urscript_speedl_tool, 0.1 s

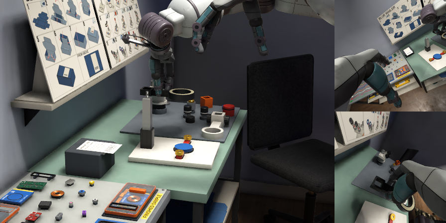R -15 481 1807, 0 100 2, 31 -2 95, 22, tips 22 37 153, 31 78 155, 6 80 154. L 151 236 1269, 0 100 0, 98 0 -22, 119, tips 22 14 152, 30 -130 154, 6 -130 154. Base. Camera 662, 0 30 96, 100 -1 0

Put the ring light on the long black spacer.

speedl(in_tool([-0.075, -0.193, -0.176, 0.01, -0.04, -0.14]), a=5) # right
rq_move(240) # right
set_thumb([0.000, 0.000, 0.000]) # right
set_index([0.000, 0.000, 0.000]) # right
set_middle([0.000, 0.000, 0.000]) # right
speedl(in_tool([0.000, 0.000, 0.000, 0.00, 0.00, 0.00]), a=5) # left
rq_move(0) # left
set_thumb([0.000, 0.000, 0.000]) # left
set_index([0.000, 0.000, 0.000]) # left
set_middle([0.000, 0.000, 0.000]) # left
set_base([0.000, 0.000, 0.00])
